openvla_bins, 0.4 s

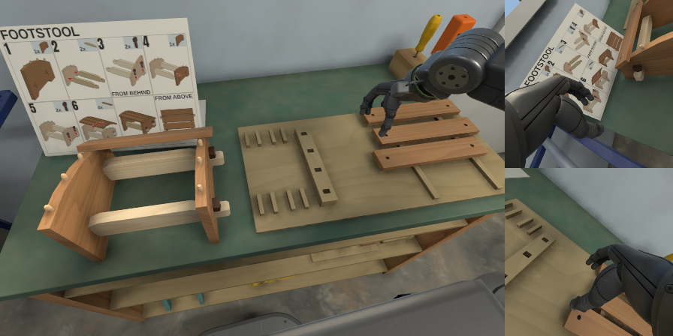R 270 -106 554, -7 68 73, -15 -73 66, 64, tips 13 1 105, 20 77 105, 5 77 106, -8 34 55, -18 32 50. L -525 -64 445, 1 59 81, -53 69 -50, 42, tips 12 -12 104, 20 -67 105, 6 -67 105, -8 -34 55, -18 -33 50. Base. Head -13 53. Camera 1269, -1 -59 -81

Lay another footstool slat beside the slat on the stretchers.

200 141 147 139 133 123 203 128 128 128 128 128 128 128 128 128 128 128 128 128 128 128 128 128 128 128 128 128 135 128 128 128 128 128 128 128 128 128 128 128 128 128 128 128 128 128 128 128 128
